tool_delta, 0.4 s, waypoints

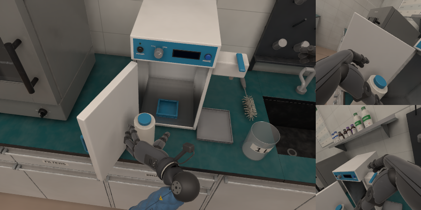R 391 339 436, -88 47 10, 1 -20 98, 96, tips 17 -13 122, 29 106 123, 6 107 125, -18 107 121. L -2 602 424, 4 38 93, 99 7 -7, 96, tips 17 13 122, 29 -106 123, 6 -107 125, -18 -107 121. Camera 863, 3 74 67, 100 -4 0

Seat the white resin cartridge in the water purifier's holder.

R500500500 L439497518514488485500t500499501i500501501m500502500r500501500
